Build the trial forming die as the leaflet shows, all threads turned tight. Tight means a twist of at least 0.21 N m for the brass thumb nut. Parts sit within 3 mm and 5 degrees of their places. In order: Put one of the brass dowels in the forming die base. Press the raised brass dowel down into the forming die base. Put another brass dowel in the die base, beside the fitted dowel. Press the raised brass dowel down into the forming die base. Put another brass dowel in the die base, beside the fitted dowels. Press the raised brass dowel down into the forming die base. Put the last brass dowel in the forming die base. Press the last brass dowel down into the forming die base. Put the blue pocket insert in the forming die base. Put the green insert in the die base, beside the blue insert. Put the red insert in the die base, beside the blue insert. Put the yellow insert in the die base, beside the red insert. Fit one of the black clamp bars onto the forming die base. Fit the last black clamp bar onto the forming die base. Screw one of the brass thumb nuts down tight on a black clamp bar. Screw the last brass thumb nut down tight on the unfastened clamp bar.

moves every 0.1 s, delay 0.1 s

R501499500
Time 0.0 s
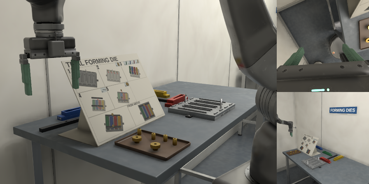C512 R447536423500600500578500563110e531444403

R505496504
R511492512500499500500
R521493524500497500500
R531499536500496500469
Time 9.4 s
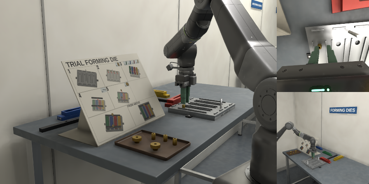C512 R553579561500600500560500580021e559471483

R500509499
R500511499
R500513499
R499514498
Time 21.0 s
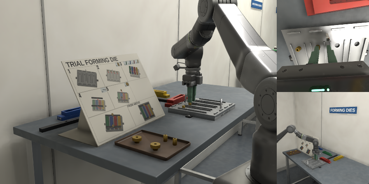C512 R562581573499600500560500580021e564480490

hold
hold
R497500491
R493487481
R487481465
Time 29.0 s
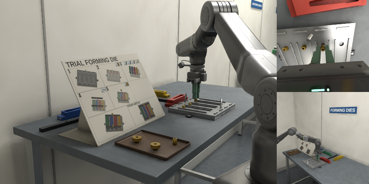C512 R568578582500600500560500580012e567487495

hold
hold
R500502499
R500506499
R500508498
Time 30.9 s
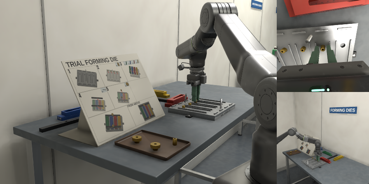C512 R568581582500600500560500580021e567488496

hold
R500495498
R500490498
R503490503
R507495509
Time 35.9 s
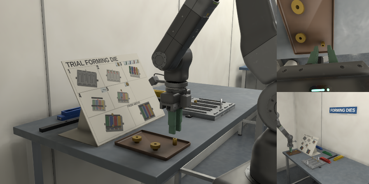C512 R528578463500600500560500580024e552438425

R500513500
R500513500
R501511500
R501507500
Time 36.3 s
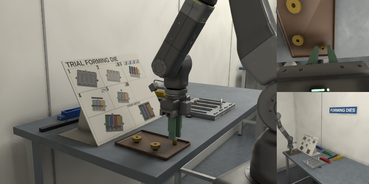C512 R528584463500600500560500580024e546441429

hold
R500500499
R500500499500500500476
hold
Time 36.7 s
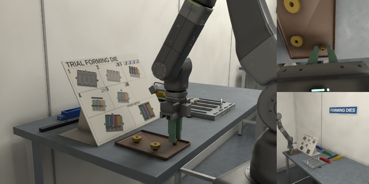C512 R528585463500600500560500580024e545441430

hold
hold
hold
hold
R504492508
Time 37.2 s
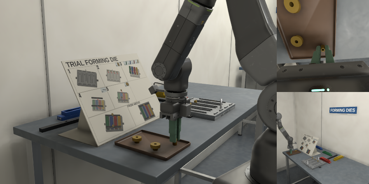C512 R528585463500600500560500580012e545441430

R507485519
R513484534
R518486547
R521488555
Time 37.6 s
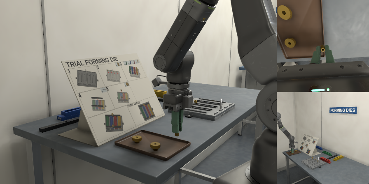C512 R532579474500600500560500580012e550440432

R522491557
R522493558
R522494558
R522495558
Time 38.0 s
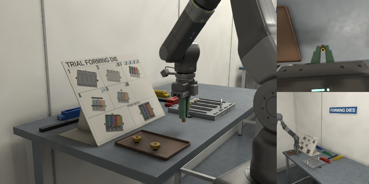C512 R543575502500600500560500580012e557444446

R522496558
R522496558
R522497558
R522498557
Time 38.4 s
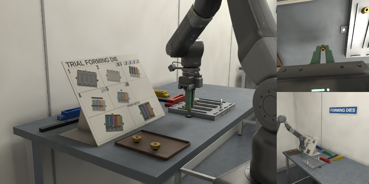C512 R552574527500600500560500580012e560451461

R522498557
R521498557
R521499557
R521500557
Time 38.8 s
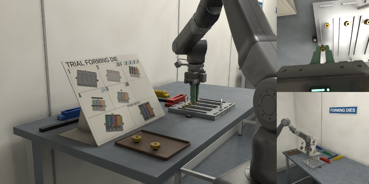C512 R561573549500600500560500580012e563459472

R522501557
R521502557
R521503556
R519504553
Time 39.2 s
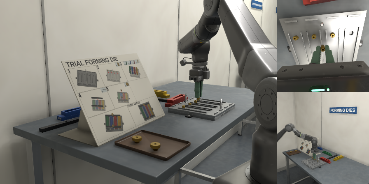C512 R570575574500600499560501580012e568475488

R517505547
R512507535
R508508523
R504504511
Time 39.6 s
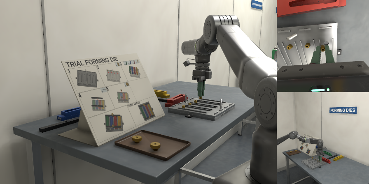C512 R577578593500600499560500580012e571498501

hold
hold
hold
hold
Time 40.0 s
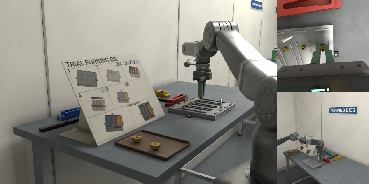C512 R578579594500600500560500580012e572503503

hold
hold
R499498497
hold
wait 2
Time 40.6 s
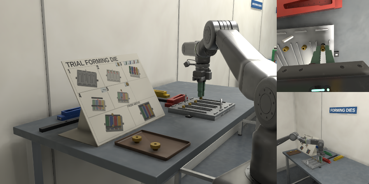C512 R577579594500600500560500580012e572503503

R500502499
R500506498
R500507498
R500506498
R500504498
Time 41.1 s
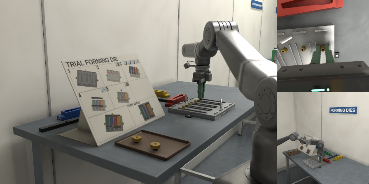C512 R577581594500600500560500580012e571503503

hold
hold
R500499499500500500500
hold
hold
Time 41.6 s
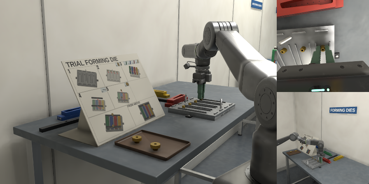C512 R577581594500600500560500580012e572504503

hold
R500499499501500500510
R500499499501500500509
hold
R500499499500500500500
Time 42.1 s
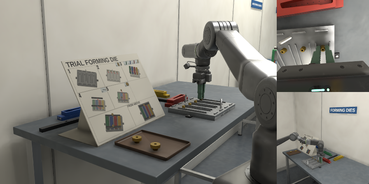C512 R577581594500600501560499580012e572503503

hold
hold
R500497498
R500492498
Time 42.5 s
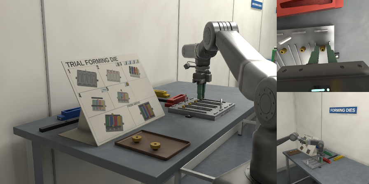C512 R578581594500600500560500580021e572503503

R502490500
R506492506
R508498509499500500500
R505504505
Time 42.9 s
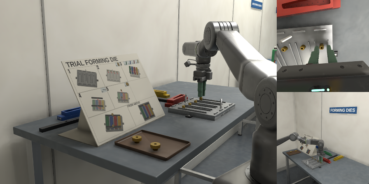C512 R579578595500600501560499580021e572505504

R501508500
R500508498
R500512498
R500515498
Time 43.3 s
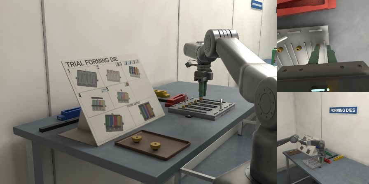C512 R580580597500600500560500580021e573510505

R500516498
hold
hold
R500495497
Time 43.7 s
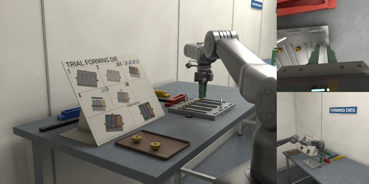C512 R580581597499600500560500580021e573511506

R499475496
R499451493
R498439487501501500500
R497438481
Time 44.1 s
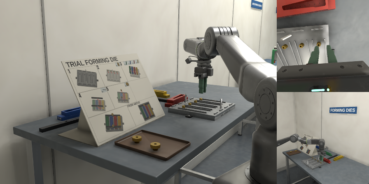C512 R580568596500600500560500580021e573500502

R495440477500501500500
R492442472500502500500
R490444468500502500500
R487446465500502500500
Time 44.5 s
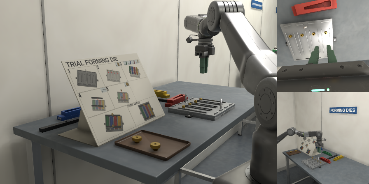C512 R577543585500600500562500578021e572478491

R484449463500503500500
R480452462500503500500
R476454461499503500500
R472457461499503500500
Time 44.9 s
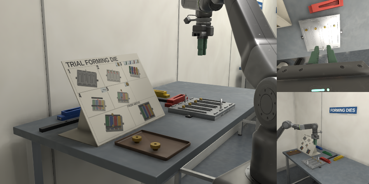C512 R569521570500600501565500576021e569460475

R467460462500503500500
R462463464500504500500
R458467466500504500500
R455474470499503500500
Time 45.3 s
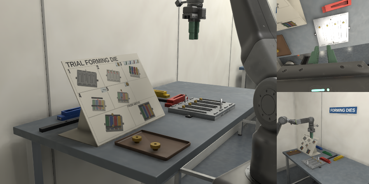C512 R557506556500600501568500573021e566452464

R457481475499503500500
R466492483
R477500489500501500500
R489503494
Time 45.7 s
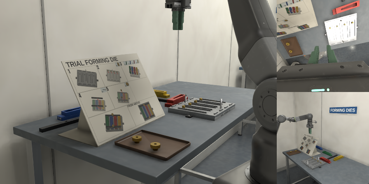C512 R538499546500600500572500570021e559448456

hold
R500499499
hold
hold
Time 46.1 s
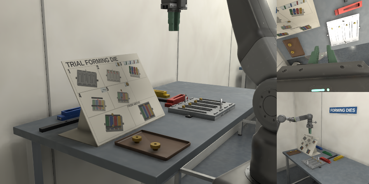C512 R536499545500600500572500570021e559448456

B499503496
B498508490
B497513483
B496519476
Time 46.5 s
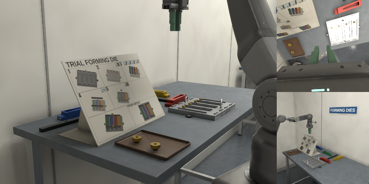C512 R538499545500600500573500568021e559448455

B495524468
B494529461
B493534455
B492539450
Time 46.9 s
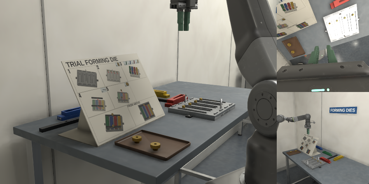C512 R547499541500600500580500560021e558448450

B492543444
B492547438
B491551433
B490555429
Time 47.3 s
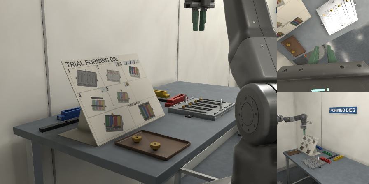C512 R562499531500600500590500543021e555448439

B490557426
B490559423
B490561420
B490564417
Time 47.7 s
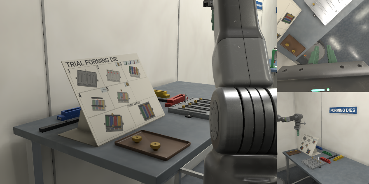C512 R576499518500600500597500524021e551448430

B490565416
B489565416
B489564416
B490564416
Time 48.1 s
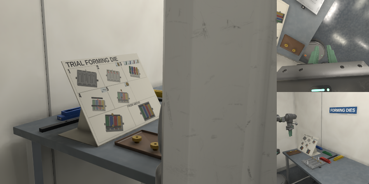C512 R588499498500600500600500499021e543448419

B490563417
B490562419
B490560421
B490558424
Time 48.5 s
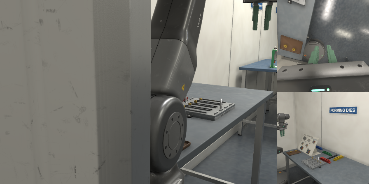C512 R596499475500600500597500475021e533448411

B490555428
B491552432
B491549437
B492545442
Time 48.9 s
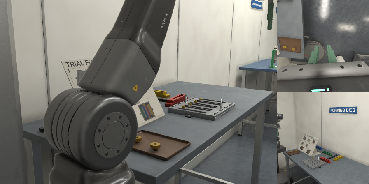C512 R598499456500600500589500455021e522448406

B492540448
B493535453
B494530459
B495525466
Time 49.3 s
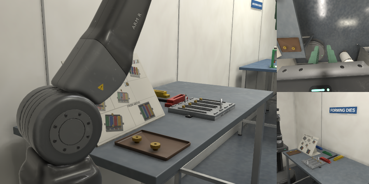C512 R596499440500600500580500440021e512448403

B495520474
B496515481
B498510487
hold
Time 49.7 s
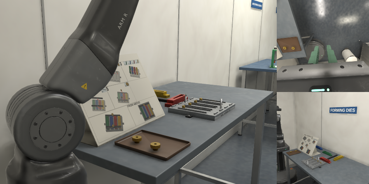C512 R595499435500600500577500436021e508448403

hold
hold
hold
hold
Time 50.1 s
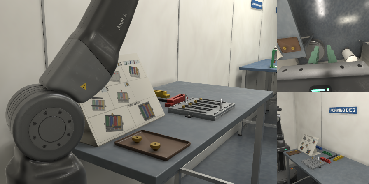C512 R595499434500600500576500435021e508448403

hold
hold
R498486500
R495473502
R482470511
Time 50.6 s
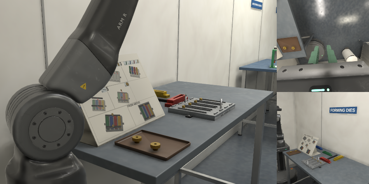C512 R595495434500600500576500435021e508448403

R467474522
R454482531
R448490535501500501500
R446495537
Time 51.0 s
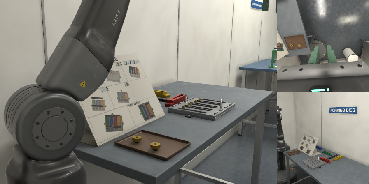C512 R583487443500600500576500435021e500445404

R446498537501501501504
R446500537
R447502537501500501509
R447503537
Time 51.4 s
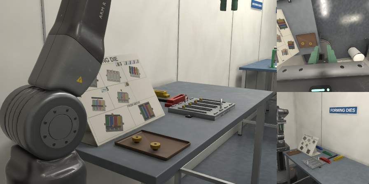C512 R560486459499600501576501435021e486440405

R447504537501500501515
R446505537
R446507536501500501505
R447508536
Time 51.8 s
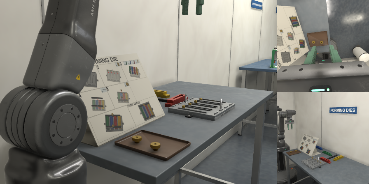C512 R534488478498600501576502435041e475437407

R448509536501501501505
R448510536
R448512536501500501505
R448513536
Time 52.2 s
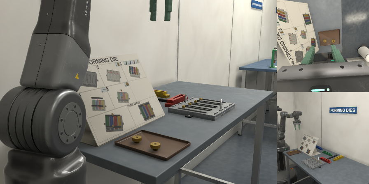C512 R512493494498600502575503434051e468439413

R448514536501500501500
R448516535
R449517534502500501500
R450519534
